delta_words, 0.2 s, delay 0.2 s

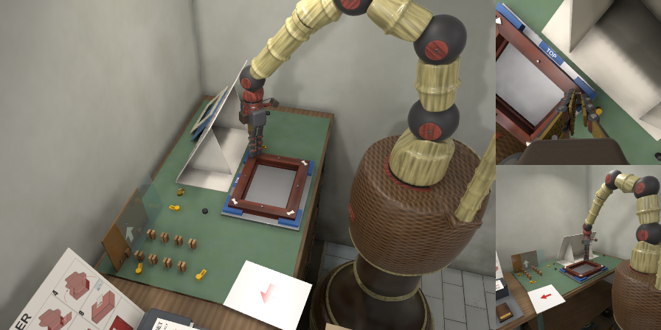R -6 966 1089, 0 100 -8, -49 7 87, 10. Base. Camera 1035, -2 69 72, 100 3 0

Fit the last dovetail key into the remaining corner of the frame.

R down 1 near 3 tipaway 5 close 10 B500500500
